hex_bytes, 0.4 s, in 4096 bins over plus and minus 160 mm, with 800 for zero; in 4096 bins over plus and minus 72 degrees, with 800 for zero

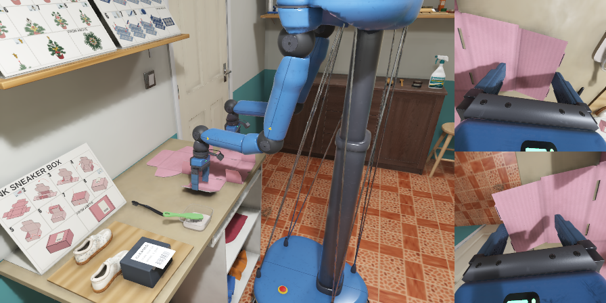R 17 761 1591, 6 99 15, -37 16 -92, 94. L -144 761 1183, -7 98 -17, -36 -19 -92, 94. Base. Camera 807, -1 46 89, 100 3 0

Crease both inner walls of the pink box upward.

8088C95E46757FA7F736F8027415EA9A5805801367800800800
